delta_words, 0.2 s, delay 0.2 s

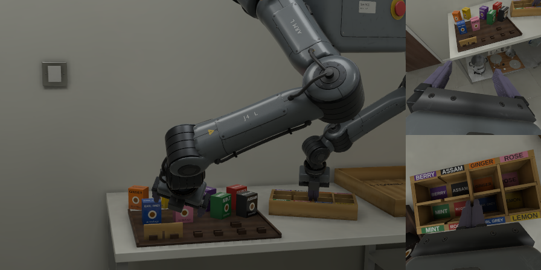R 367 512 1814, 9 87 49, 98 0 -19, 5. L -50 369 1257, -8 56 83, 95 30 -11, 94. Base. Camera 568, 0 17 99, 100 -1 0

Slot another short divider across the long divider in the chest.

R down 7 tipright 1 close 5 B500500500
